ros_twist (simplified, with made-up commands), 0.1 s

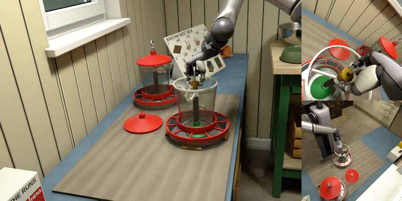R 454 -30 214, 1 15 -99, 91 -42 -6, 20, tips 12 17 104, 12 62 105, 6 37 62, -8 34 55. Base. Camera 256 930 569, 33 -86 -39, -94 -32 -10

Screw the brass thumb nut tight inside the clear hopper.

twist: {linear: {x: -0.007, y: 0.002, z: 0.001}, angular: {x: 0.01, y: 0.00, z: -0.08}}
gripper: {position: 0.015}
thumb: {thumb_x: 0.001, thumb_y: 0.018, thumb_z: 0.000}
index: {index_x: 0.000, index_y: -0.025, index_z: 0.000}
middle: {middle_x: 0.000, middle_y: 0.000, middle_z: 0.000}
ring: {ring_x: 0.000, ring_y: 0.000, ring_z: 0.000}
cmd_vel: {linear: {x: 0.000, y: 0.000}, angular: {z: 0.00}}
